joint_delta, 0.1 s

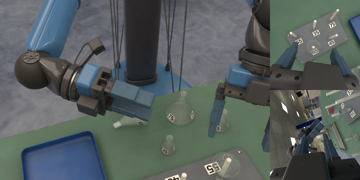R joints 16 20 65 86 -76 6, 646 -156 1023, 49 87 -9, -18 0 -98, 40. L joints -17 36 65 6 -72 -12, 718 2 992, 44 -24 -87, -48 -88 0, 85. Torso joints 766. Camera 958 -234 1439, -64 12 -76, 18 98 0

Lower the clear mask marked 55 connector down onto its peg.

L501499518500481501500
